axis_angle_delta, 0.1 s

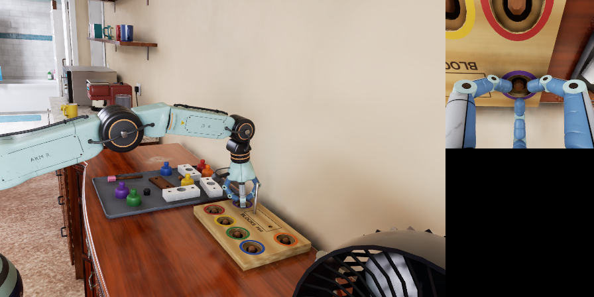R 715 152 992, 14 3 -99, 29 95 7, 28, tips 0 -22 133, 19 11 133, -19 11 133. Base. Camera 343 -771 1480, 29 91 -30, 96 -28 6

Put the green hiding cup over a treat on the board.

position: -0.1 0.0 1.0; gripper: 3.3; thumb: 0.0 -0.3 0.0; index: 0.3 0.2 0.0; middle: -0.2 0.1 0.0
base: 0.0 0.0 0.0
